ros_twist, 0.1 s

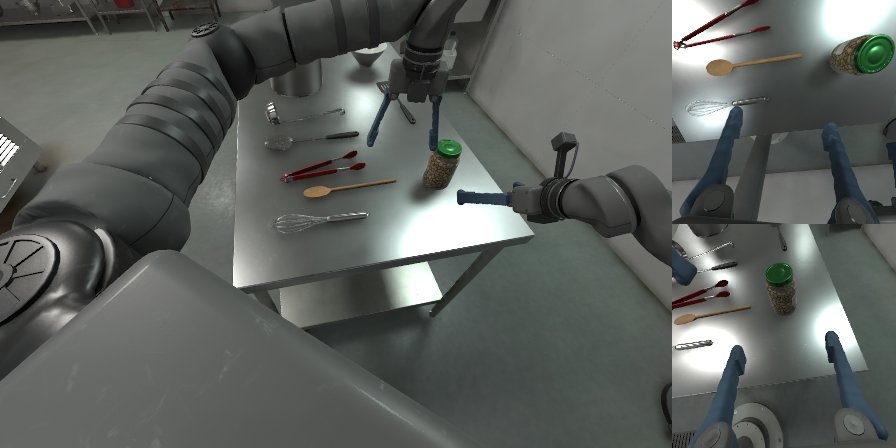R 614 -58 168, 54 47 -70, 65 -76 0, 124. L 592 162 239, -1 0 -100, 42 -91 0, 124. Camera 83 37 617, 51 30 -81, 50 -86 0

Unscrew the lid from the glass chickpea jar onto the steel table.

right_twist: {linear: {x: 0.191, y: 0.090, z: -0.106}, angular: {x: 0.38, y: -0.41, z: 0.29}}
right_gripper: {position: 0.124}
left_twist: {linear: {x: 0.185, y: -0.125, z: -0.057}, angular: {x: 0.00, y: 0.01, z: 0.24}}
left_gripper: {position: 0.124}
